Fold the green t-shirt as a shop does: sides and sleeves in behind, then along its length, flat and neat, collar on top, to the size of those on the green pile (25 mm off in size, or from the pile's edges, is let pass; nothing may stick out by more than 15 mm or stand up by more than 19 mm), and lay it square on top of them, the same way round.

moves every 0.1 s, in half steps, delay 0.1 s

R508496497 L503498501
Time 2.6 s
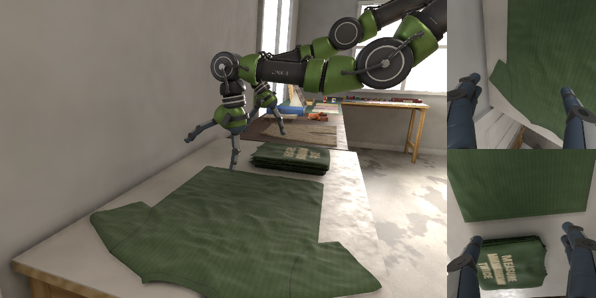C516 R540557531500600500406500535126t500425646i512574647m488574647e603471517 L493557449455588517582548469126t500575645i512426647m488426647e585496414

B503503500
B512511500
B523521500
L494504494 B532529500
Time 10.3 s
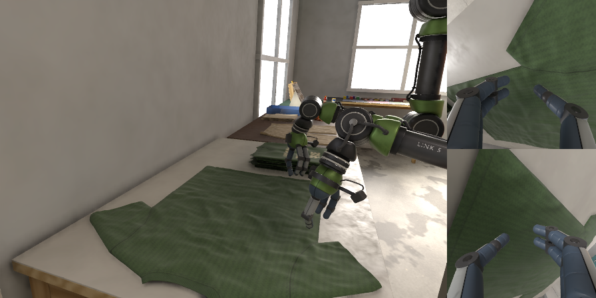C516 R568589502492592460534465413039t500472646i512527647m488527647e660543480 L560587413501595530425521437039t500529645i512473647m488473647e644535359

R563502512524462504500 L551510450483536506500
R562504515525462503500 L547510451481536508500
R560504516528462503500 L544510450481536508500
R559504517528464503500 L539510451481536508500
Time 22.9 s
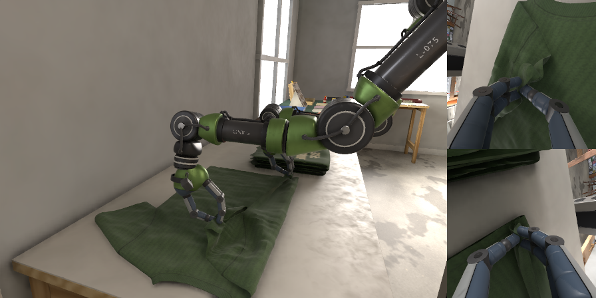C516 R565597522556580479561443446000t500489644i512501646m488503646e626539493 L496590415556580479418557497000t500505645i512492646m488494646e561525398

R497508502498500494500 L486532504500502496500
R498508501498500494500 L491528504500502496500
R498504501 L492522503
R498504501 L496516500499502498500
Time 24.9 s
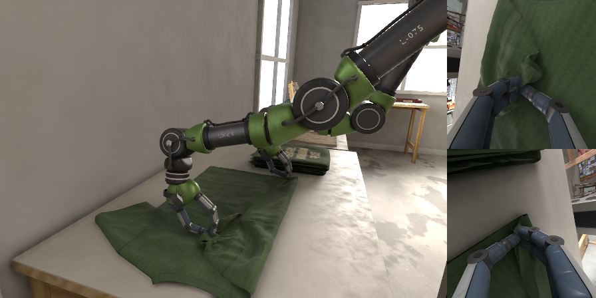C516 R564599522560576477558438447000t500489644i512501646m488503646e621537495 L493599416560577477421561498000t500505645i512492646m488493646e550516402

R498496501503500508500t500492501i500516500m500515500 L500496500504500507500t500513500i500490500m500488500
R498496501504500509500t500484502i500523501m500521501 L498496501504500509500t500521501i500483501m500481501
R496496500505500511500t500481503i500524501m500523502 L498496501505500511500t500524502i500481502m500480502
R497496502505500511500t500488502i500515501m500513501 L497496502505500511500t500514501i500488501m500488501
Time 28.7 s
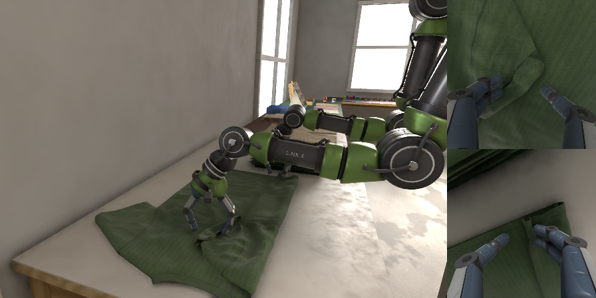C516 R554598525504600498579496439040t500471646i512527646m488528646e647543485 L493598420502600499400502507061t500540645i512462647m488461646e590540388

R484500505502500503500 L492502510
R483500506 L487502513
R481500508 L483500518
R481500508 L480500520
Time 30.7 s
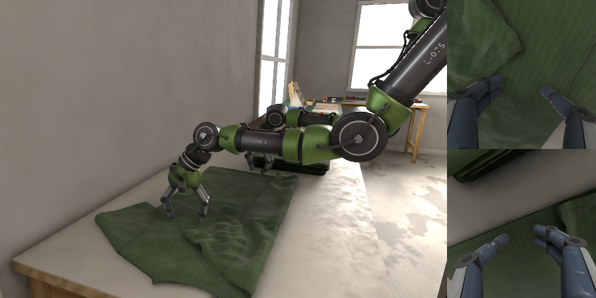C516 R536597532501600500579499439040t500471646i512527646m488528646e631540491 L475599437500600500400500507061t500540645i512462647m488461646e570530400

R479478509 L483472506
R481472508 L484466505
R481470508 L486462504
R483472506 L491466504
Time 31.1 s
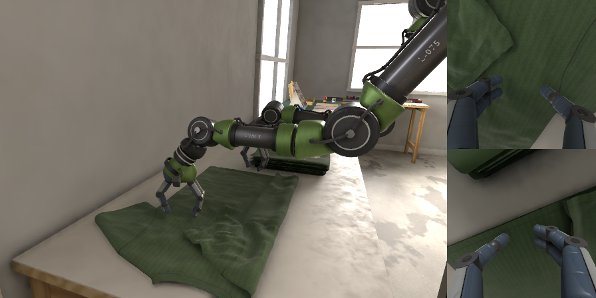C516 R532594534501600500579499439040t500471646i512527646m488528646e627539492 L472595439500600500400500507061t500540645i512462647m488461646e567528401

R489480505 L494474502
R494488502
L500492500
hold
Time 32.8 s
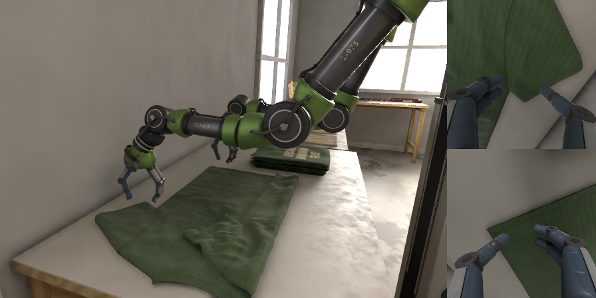C516 R501591545501600500579499439040t500471646i512527646m488528646e597538504 L441591450501600500400501507061t500540645i512462647m488461646e538528412

hold
hold
hold
hold
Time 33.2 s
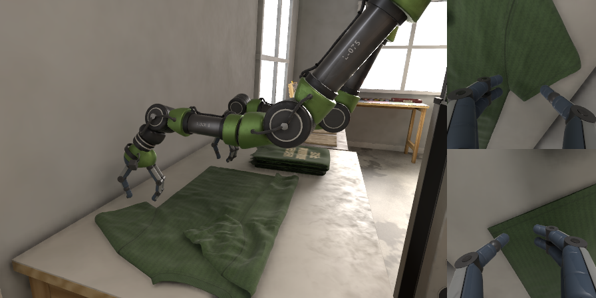C516 R502590545500600500579500439040t500471646i512527646m488528646e597538504 L443590450500600500400500507061t500540645i512462647m488461646e538528412

hold
hold
hold
hold
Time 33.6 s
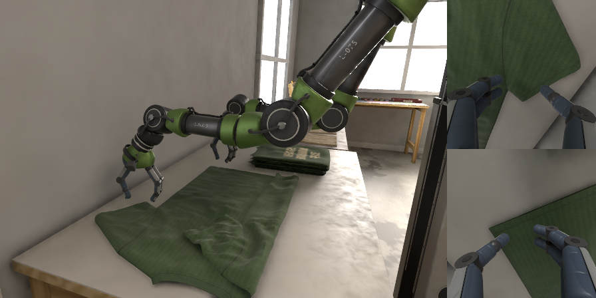C516 R501591546501600500579499439040t500471646i512527646m488528646e596538504 L441591450500600500400500507061t500540645i512462647m488461646e537527413

hold
hold
hold
R502498499 L502498499
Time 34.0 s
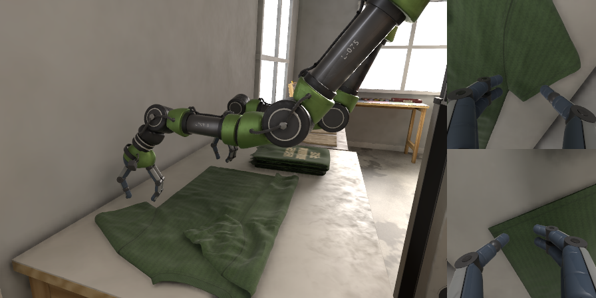C516 R502590545501600500579500439040t500471646i512527646m488528646e596538504 L442590450500600500400500507061t500540645i512462647m488461646e537527412

Re497506502 Le498506501
Re497514502 L503496498e498514501
R502496499e494524502 Le498524501
Re492532503 Le497532502
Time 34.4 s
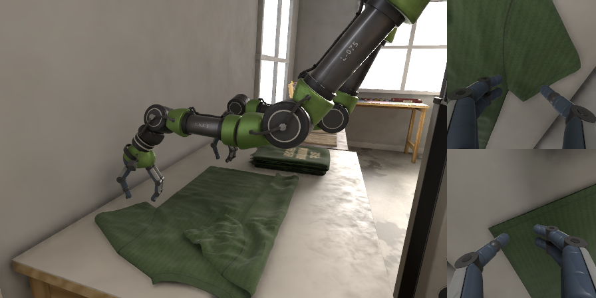C516 R502590545501600500579500439040t500471646i512527646m488528646e596539504 L442590450500600500400500507061t500540645i512462647m488461646e538529412

Re492538503 Le497538502
Re491542504 Le497542502
Re491544504 Le495544503
Re489544505 Le495544503
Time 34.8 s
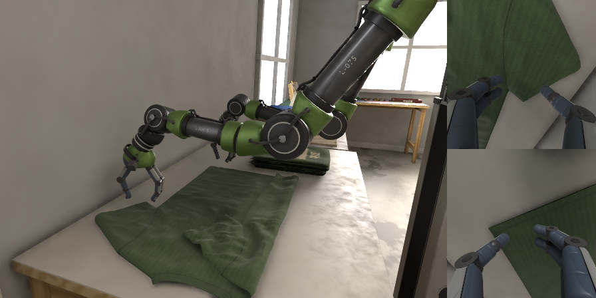C516 R501590545500600500579500439040t500471646i512527646m488528646e596546504 L442590450500600500400500507061t500540645i512462647m488461646e538535412

Re489544505 Le493544504
R502498499e487542506 Le492540503
Re487538506 Le491536504
Re489532505 Le491530504
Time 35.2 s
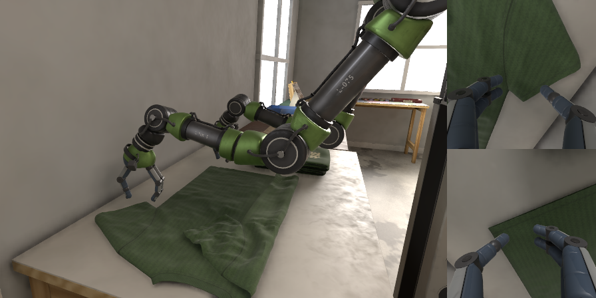C516 R502590545500600500579500439040t500471646i512527646m488528646e594554505 L442590450500600500400500507061t500540645i512462647m488461646e537544412

R502500499e489526505 Le492524503
Re492518503 L502500499
hold
hold
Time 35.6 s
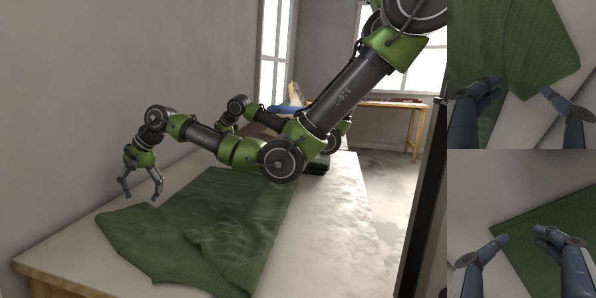C516 R502590545500600500579500439040t500471646i512527646m488528646e593559505 L442590450500600500400500507061t500540645i512462647m488461646e537549413

hold
R498500501t500502500i500499500m500499500 L497500499t500498500i500502500m500502500
R497500502t500503499i500498500m500498500 L489500498t500490500i500510500m500510500
R492502503t500511497i500492498m500492498 L481500496t500488500i500512500m500512500
R489502505t500503500i500498500m500498500 L475502495t500489500i500511500m500511500
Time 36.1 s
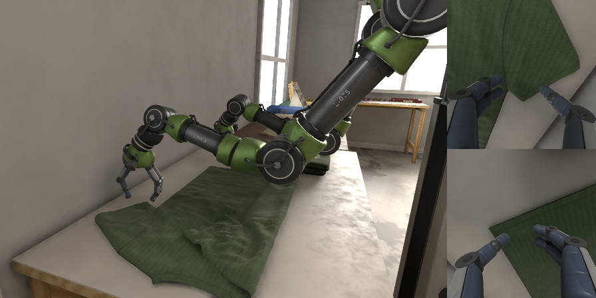C516 R501590545501600500579500439038t500472645i512527646m488527646e593559505 L441590450500600500400500507056t500537645i512464647m488464646e536549413

R484504505t500509498i500493499m500493499 L470504494500502500500t500492498i500507499m500507499
R483504506t500496501i500502501m500501501 L464504492t500498500i500503500m500502500
R483508506t500496501 L460506490t500492499i500506499m500506499
R483508506m500503501 L460508490501502502500t500484495i500513496m500513497
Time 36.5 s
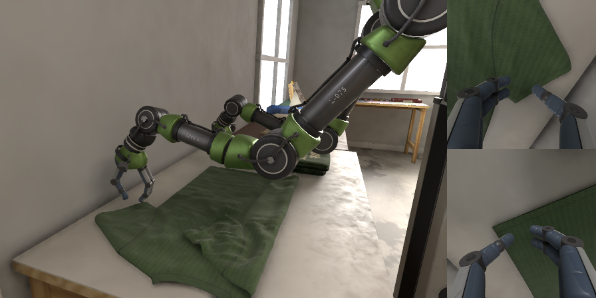C516 R498591546501600500579499439025t500480644i512521646m488522646e590558506 L435591449501600500400501507034t500526644i512475646m488474646e532546414

R483510506 L463510491t500497500i500503500m500502500
R483510506 L464510492501502502500t500506502i500496501m500496501
R485512507 L467512493500502500500m500493502
R487514506 L471512492
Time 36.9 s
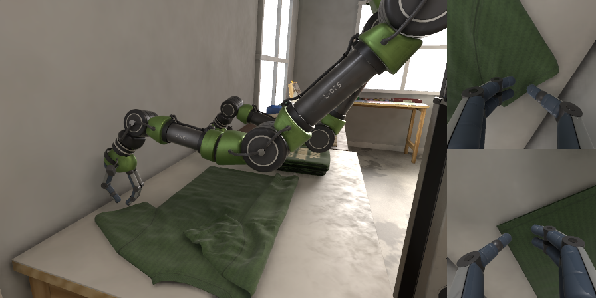C516 R495593548501600500579499439033t500474645i512524646m488524647e588557507 L428593448500600500400500508023t500520644i512480646m488479646e526541414

R489514505 L477514494500502500500
R491514504 L480514494
R492518503 L482516495
R492520503 L484520494
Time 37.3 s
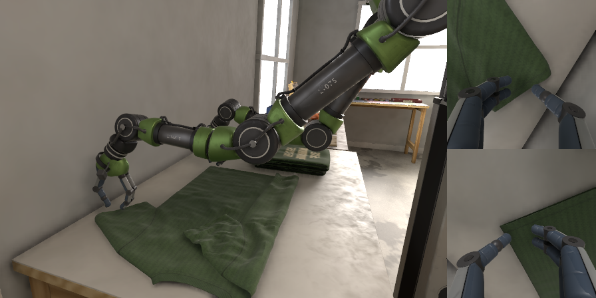C516 R492596549501600500579499439033t500474645i512524646m488524647e586556508 L423596447501600500400501509033t500526646i512476646m488475647e522537414

R494522502 L488522496
R494522502 L491522497
R498522501 L496520498
R500518500 L499516498
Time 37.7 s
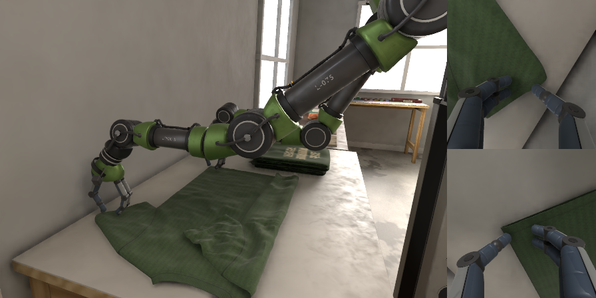C516 R491600549501600500579499439033t500474645i512524646m488524647e585556508 L420600446501600500400501510033t500526646i512476646m488475647e519534415

R503514501 L502512499
R502510499 L502510499
R502506499
R502506499 L502506499
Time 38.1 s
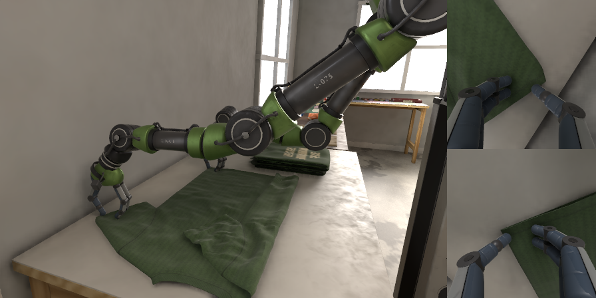C516 R491603549501600500579500439033t500474645i512524646m488525647e585556508 L420602446500600500400500510033t500525645i512475646m488475647e518533415

Lt500501500
L503506501500500500500
L504506500t500502500
hold
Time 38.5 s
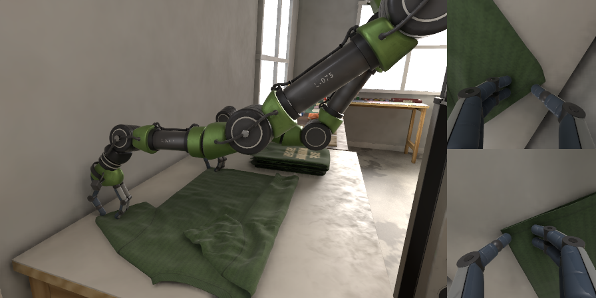C516 R491603549500600500579500439033t500474645i512524646m488525646e585556508 L419603446500600500400500510032t500525645i512475646m488475647e517532415

Ri500501501
Lt500502501
Rt500504500i500497500m500497500 Lt500498501i500503501m500504501
R505506497i500495500m500496500 L506506498t500497500i500504500m500505500
R507506496t500504500m500496500 L509506499t500496500i500505500
R508506495t500504500i500496500m500496500 L511506498t500495500i500505500m500506500
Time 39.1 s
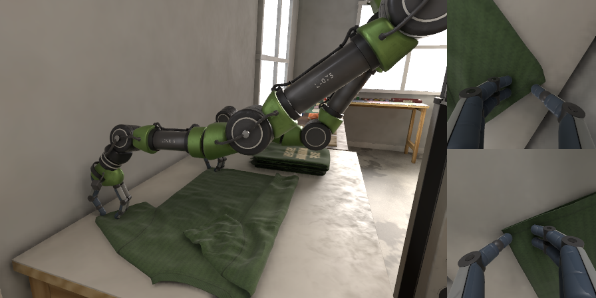C516 R491603549500600500579500439029t500477645i512523646m488523646e585556508 L420603446500600500400500510030t500524645i512477647m488477647e518533415

R508506495t500504500i500496500m500496500 L511506498i500505500
R508506495t500504500i500496500m500496500 L512506500t500496500i500505500m500505500
R508506495t500504501i500496501m500496501 L512506500t500496500i500505500m500505500
R508506495t500504501i500497501m500497501 L513506499t500496500i500505500m500505500
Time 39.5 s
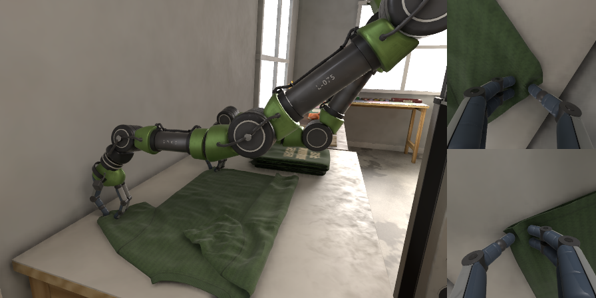C516 R492603549500600500579500439020t500481645i512518646m488518646e586556508 L421603446500600500400500510020t500519645i512482647m488482647e519534414

R508506495t500504500i500496500m500496500 L513506499t500496500i500505500m500505500
R508506495t500506500i500495500m500495500 L513506499t500496500i500505500m500505500
R510506493t500506500 L511506498t500496500i500505500m500505500
R510506493t500505500i500496500m500496500 L511506498i500505500m500505500
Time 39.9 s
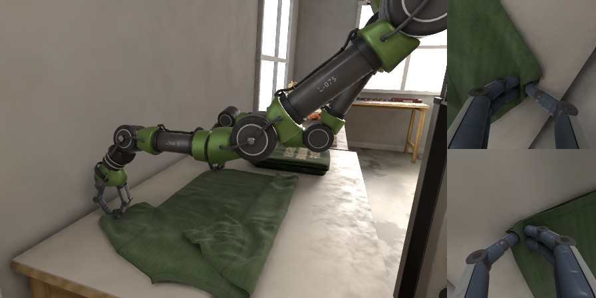C516 R493603548500600500579500439011t500486645i512513646m488514646e587557507 L422603446500600500400500510009t500515645i512488646m488488646e521536414

R508506495t500505500i500496500m500496500 L511506498t500497501i500505500m500505500
R507506496t500505500i500496501m500496501 Lt500497501i500505500m500505500
Rt500505500i500496501m500496501 Lt500496500i500505500m500505500
Rt500501500i500495500m500495500 Lt500495500i500505500m500505500
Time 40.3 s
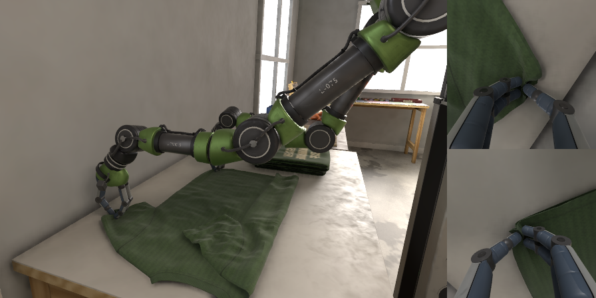C516 R494603547500600500579500439001t500492646i512509646m488510646e588557507 L423603445500600500400499510001t500511645i512493647m488493647e522537414

Ri500494499m500494499 Lt500495500i500505500m500505500
Ri500493499m500493499 Lt500499500i500503500m500503500
Ri500496499 Lt500487494i500512495m500511495
Rt500515493i500490495m500490495 L504508500t500475485i500521488m500521488
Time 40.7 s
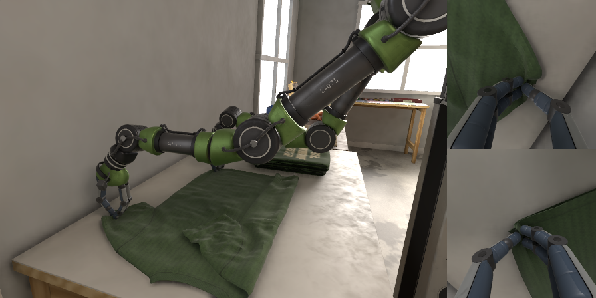C516 R494602547500600500579500439000t500490647i512506647m488507647e588557507 L423602445499600500400499510000t500509646i512495648m488495648e522537414

Rt500527484i500481489m500481489 Lt500466477i500528483m500528483
Rt500536476i500473484m500474484
hold
Rt500534477i500474485 Lt500469479m500526484
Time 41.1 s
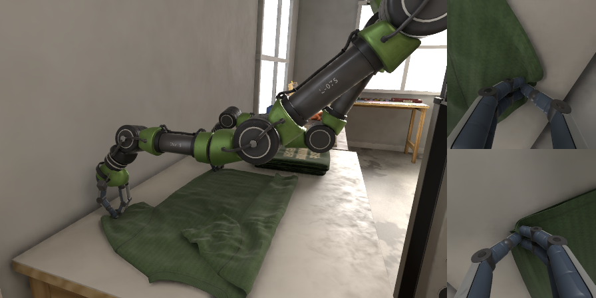C516 R494603547500600500579500439000t500492645i512505646m488505646e588557507 L423603445500600500400500510000t500507645i512497647m488497646e522537414

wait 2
R504504500498500501500 L506500498
R504502500 L508494497500500500500
R506500498501500502500 L509488496501500502500
R506496498501500502500 L511480498
R508494497502500503500 L512472497502500503500
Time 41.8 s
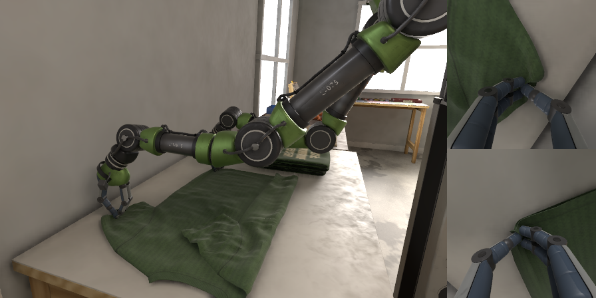C516 R494603547499600500579501439000t500492645i512505646m488505646e589558506 L424602445499600500400499510000t500507645i512497647m488497646e523539413

R508490497500500504500 L514466496
R508488497502500506500 L517462494500500504500
R508484497 L519458492500500504500
R509484496503500505500 L522454490502500506500
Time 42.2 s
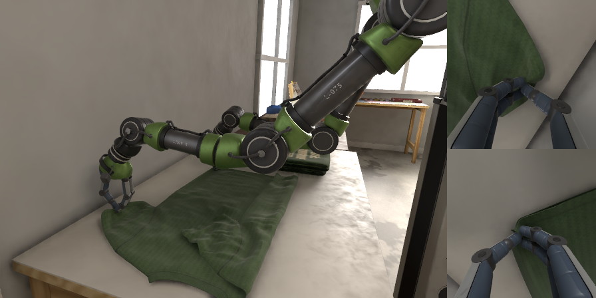C516 R495601547497600501579503439000t500492645i512505646m488505646e591559506 L426596444497600501400497510000t500507645i512497647m488497646e526542412

R511482498503500505500 L527450490503500505500
R512482497503500508500 L530448488503500505500
R514482496503500508500 L533452488502500506500
L523466492
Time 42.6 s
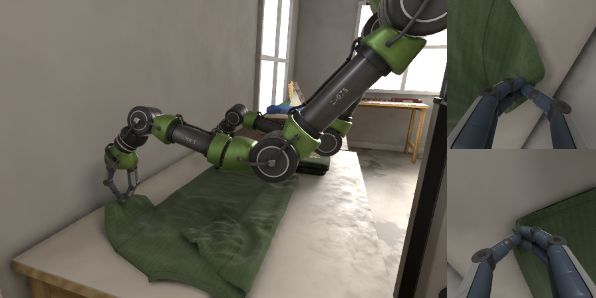C516 R496598546493600503579507439000t500492645i512505646m488505646e594560505 L431587443493600503401493509000t500507645i512497647m488497646e532547410

hold
hold
hold
hold
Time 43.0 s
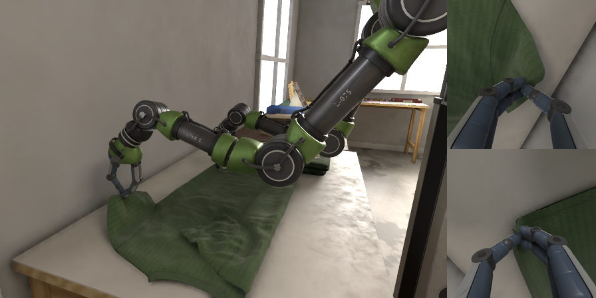C516 R497597546492600503579509439000t500492645i512505646m488505646e596560504 L433584442492600503401492509000t500507645i512497647m488497646e534548409

hold
L502498499
hold
hold
L500498500
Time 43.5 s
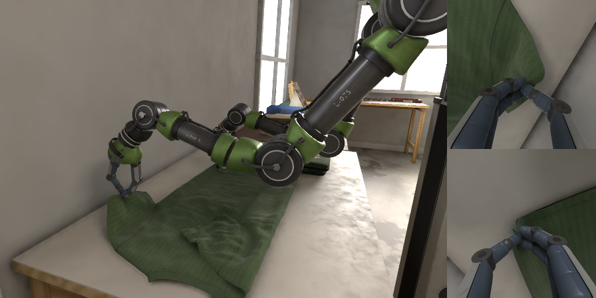C516 R497597546492600503579509439000t500492645i512505646m488505646e596560504 L433584442492600503401492509000t500507645i512497647m488497646e534548409

hold
hold
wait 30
R506492498501500502500 L516482495501500502500
R511486495502500506500 L530464488503500505500
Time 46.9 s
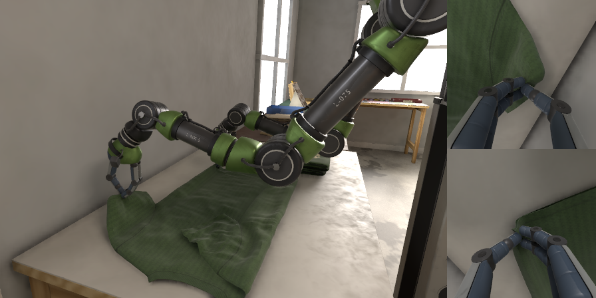C516 R497597546492600503579509439000t500492645i512505646m488505646e596560504 L433584442492600503401492509000t500507645i512497647m488497646e534548409

R517482494503500508500 L542452484504500507500
R519482492503500508500 L546450482503500508500
R519484492503500508500 L547454481502500506500
R519486492503500508500 L547458481502500506500
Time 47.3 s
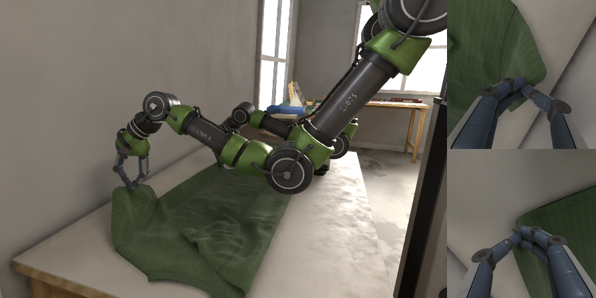C516 R500594545487599505578513439000t500492645i512505646m488505646e599562503 L439576440488599505401487509000t500507645i512497647m488497646e539552407

R519486492503500508500 L547462481502500506500
R520488494503500508500 L551466479502500506500
R520488494503500508500 L554470480502500506500
R522490493503500508500 L555472479503500505500
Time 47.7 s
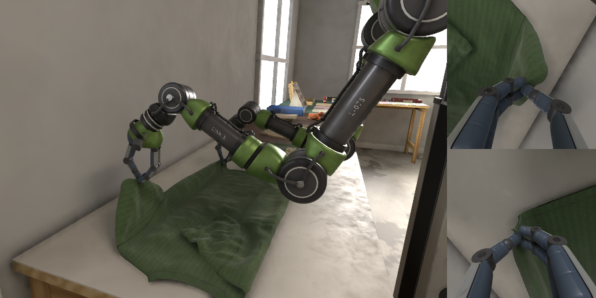C516 R503592544483598506578518440000t500492645i512505646m488505646e604563501 L448570436484598506402483509000t500507645i512497647m488497646e546556405

R521490491503500508500 L555476479503500505500
R521492491504500507500 L555480479503500505500
R521492491504500507500 L557484477503500508500
R523494492503500508500 L557488477503500508500
